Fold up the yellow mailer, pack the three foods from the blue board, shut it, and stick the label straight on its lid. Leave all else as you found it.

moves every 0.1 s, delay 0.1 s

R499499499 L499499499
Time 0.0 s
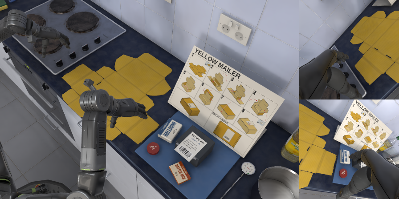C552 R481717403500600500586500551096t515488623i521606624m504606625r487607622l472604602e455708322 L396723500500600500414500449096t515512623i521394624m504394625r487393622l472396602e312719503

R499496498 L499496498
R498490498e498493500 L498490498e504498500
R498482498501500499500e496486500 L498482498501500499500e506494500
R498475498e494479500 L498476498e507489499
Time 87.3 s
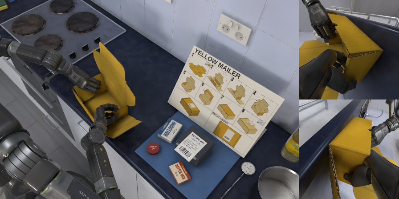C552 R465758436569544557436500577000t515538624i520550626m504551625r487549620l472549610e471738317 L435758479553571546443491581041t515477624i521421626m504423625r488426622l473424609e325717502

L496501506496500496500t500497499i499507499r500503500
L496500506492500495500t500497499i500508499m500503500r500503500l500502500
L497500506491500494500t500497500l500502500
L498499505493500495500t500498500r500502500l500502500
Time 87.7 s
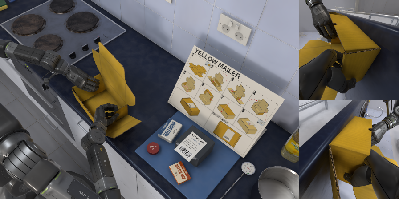C552 R465758436569544557436500577000t515538624i520550626m504551625r487549620l472549610e471738317 L434758480557570542442499582035t515474623i521423625m504426625r488430622l473427609e321718501

L499499504494500496500i500507499m500501500l500502500
L499499503495500497500t500497499i499508499m500502499r500502500l500502500
L499500503496499498500t500496499i499508499m500503499l500502500
L499500502t500495499i499508499
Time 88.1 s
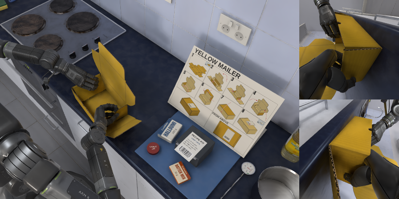C552 R465758436569544557436500577000t515538624i520550626m504551625r487549620l472549610e471737317 L434758481561570536443508582030t515471623i521425625m504428625r488432622l472429609e317718501

Lt500495499i500508499m500502500r500501500l500501500
L500499502500500500500t500495499i500509499m500502500l500501500
Lt501494499i500510499m500502500r500502500l500502500
Lt501493499m500503500
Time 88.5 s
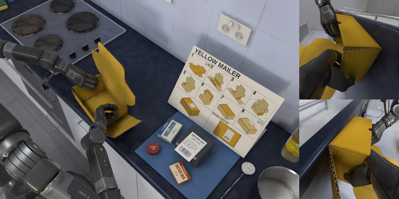C552 R465758436569544557436500577000t515538624i520550626m504551625r487549620l472549610e471737317 L434758481561570536442509581024t516468622i521428625m504431624r488433622l472431609e317718501

Lt501492498i499510498m500503500r500502500l500502500
Lt501490498i499510498m500504500r500502500l500502500
Lt501489497i499511498m500504500r500503500l500503500
Lt501488496m500504499
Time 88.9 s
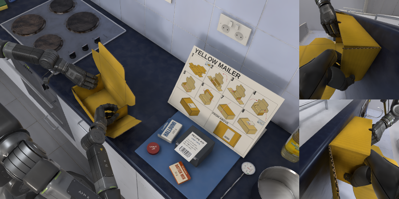C552 R465758436569544557436500577000t515538624i520550626m504551625r487549620l472549610e471737317 L434758482561570536442509581016t516465622i521433625m504434624r488435622l472433609e317718501

Lt501490497i500509498r500503500l500503500
L500500498501500501500t501491497i500507498m500502499r500501500l500501500
L501502495504500507500t500497499i500502499m500501500r500499500l500499500
L502504492507499514500t500501500i500499500m500499500r500498500l500498500
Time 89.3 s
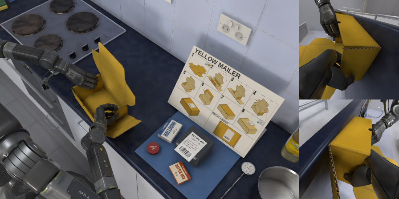C552 R465758436569544557436500577000t515538624i520550626m504551625r487549620l472549610e471737317 L434758481560571537442507581015t515465623i521433625m504435624r488438622l472436609e317718501

L503506489510498518500t500501500i500498500m500498500r500497500l500497500
L503508489510498519500t501500499i500497500m500497500r500497500l500497500
L502510490507498520500t502499499i500498500m500496500r500497500l500496500
L501511493503497519500t502500501i501500500m500501501r500504500l500503500
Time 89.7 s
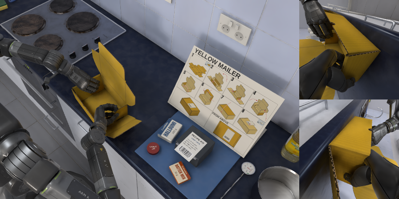C552 R465758436569544557436500577000t515538624i520550626m504551625r487549620l472549610e471737317 L434760479543577547441485579027t513473624i520430625m504433624r488434622l472433609e327717502

L499509497500498513500t502501501i501500500m500503501l500505500
L497505500r500506500
L496502502499500501500m500505500r500506500l501505500
L496501504499500498500t502491498i500504499m500502499r500498500l501499500
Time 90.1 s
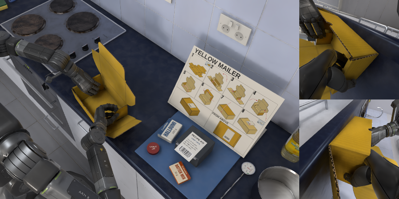C552 R465758436569544557436500577000t515538624i520550626m504551625r487549620l472549610e471737317 L433763478531582548442476578030t514476625i521429625m504434626r488439622l472437609e335714502

L496501505499500495500t502490498i499505499
L496500506498501493500t501492498m500503498r500496500
L497499506498501491500i500505499m500505498
L497498507499501491500t500494499i500506499
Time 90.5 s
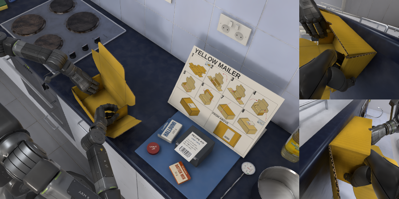C552 R465758436569544557436500577000t515538624i520550626m504551625r487549620l472549610e471737317 L433763479537581546442481579024t515471624i521429625m504434625r488437622l473436609e331715502

L497499506500500493500t500494499i500507499m500506498
Lt500493499i500508499
Lt501493498m500507497
Lt501492498i499510498
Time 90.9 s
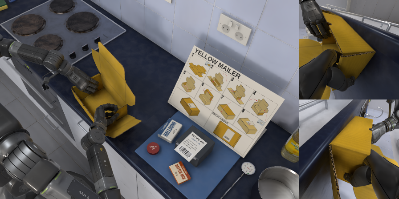C552 R465758436569544557436500577000t515538624i520550626m504551625r487549620l472549610e471738317 L432762480543578545441487580023t514469623i522429626m504434625r488437622l473435609e326717502

Lt501491497m501508497
L500500502500499502500t500496499i500505499m500504499
L501500499500499506500t500501500i501500500m500500501
L502500496499499510500i500499500m500499500r500499500l500499500
L502500494499498511500t500501500i500498500m500498500r500498500l500498500
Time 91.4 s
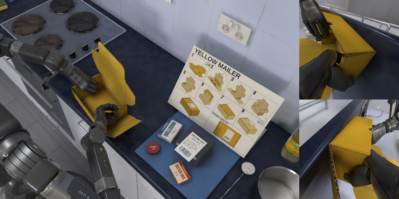C552 R465758436569544557436500577000t515538624i520550626m504551625r487549620l472549610e471738317 L433762479539580545441484579024t514471624i522429626m504434626r488437622l473435609e327716502

L501500493497498512500t500501500i500497500m500497500r500497500l500497500
L499502493493497513500t500501500i500497500m500496500r500496500l500496500
L497503494489496515500t500500499i500497500
L496503495488496515500i500498500e517493500
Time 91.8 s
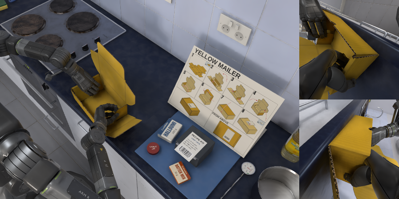C552 R465758436569544557436500577000t515538624i520550625m504551625r487549620l472549610e471737317 L432763477524588541442479579033t514476624i521425626m504430626r488434622l473432609e335714502

L496503496488496515500t500495499i501500500m500501500r500501500l500501500
L496504498489496516500t502499501i500503500m500501500r500497500l500497500
L496504498491497513500t502500501i499506500r500502500l500502500
L497503500i499506500r500506500l500505500
